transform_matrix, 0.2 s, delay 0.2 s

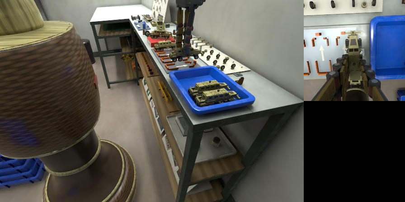R 528 -15 874, 0 -1 -100, -1 -100 1, 22. Base. Camera 303 -500 1052, 16 77 -62, 97 -23 -4
matrix: 1.000 -0.007 -0.002 0.528 -0.008 -1.000 -0.015 -0.015 -0.001 0.015 -1.000 0.874; gripper: 0.022
base: 0.000 0.000 0.000

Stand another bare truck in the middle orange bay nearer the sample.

matrix: 1.000 -0.007 -0.002 0.526 -0.007 -1.000 -0.003 0.086 -0.002 0.003 -1.000 0.874; gripper: 0.018
